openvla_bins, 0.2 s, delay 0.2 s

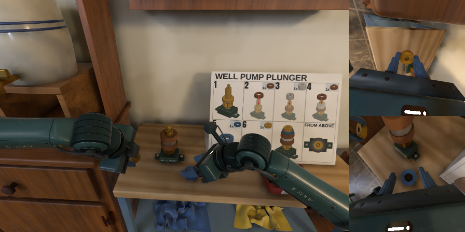R 53 153 506, -54 37 75, 62 -42 66, 61. L -123 121 493, 13 43 89, 16 -90 41, 35. Base. Camera 441, 0 -84 -54

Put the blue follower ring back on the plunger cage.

129 130 129 128 128 128 142 128 128 128 128 128 128 0 128 128 128
